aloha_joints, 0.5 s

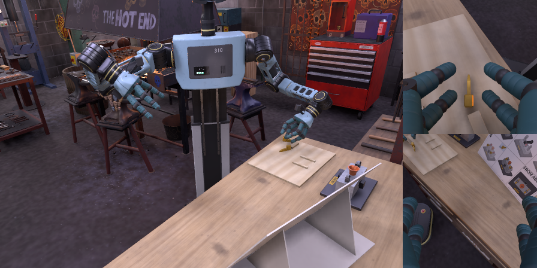R joints 71 47 -39 76 -72 96 -150, 549 -209 388, 8 73 -68, 100 -2 9, 112, tips 19 -66 131, 19 66 131, -19 66 131, -19 -66 131. L joints -41 22 41 115 90 -94 -2, 252 329 82, 23 -73 -64, -95 -30 0, 30, tips 19 23 131, 19 -23 131, -19 -23 131, -19 23 131. Torso joints 821. Base. Camera 1398 -96 705, -89 3 -45, 6 100 -5
[-0.717, 0.393, 0.709, 2.014, 1.578, -1.646, -0.041, 0.27, 0.019, 0.023, 0.131, 0.019, -0.023, 0.131, -0.019, -0.023, 0.131, -0.019, 0.023, 0.131, 1.233, 0.814, -0.683, 1.331, -1.251, 1.673, -2.614, 1.00, 0.019, -0.066, 0.131, 0.019, 0.066, 0.131, -0.019, 0.066, 0.131, -0.019, -0.066, 0.131, 0.821, 0.000, 0.000, 0.000]

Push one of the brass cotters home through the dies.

[-0.703, 0.385, 0.674, 1.962, 1.550, -1.619, -0.081, 0.26, 0.019, 0.023, 0.131, 0.019, -0.023, 0.132, -0.019, -0.023, 0.131, -0.019, 0.023, 0.131, 1.234, 0.814, -0.683, 1.331, -1.251, 1.673, -2.614, 1.00, 0.019, -0.066, 0.131, 0.019, 0.066, 0.131, -0.019, 0.066, 0.131, -0.019, -0.066, 0.131, 0.821, 0.000, 0.000, 0.000]
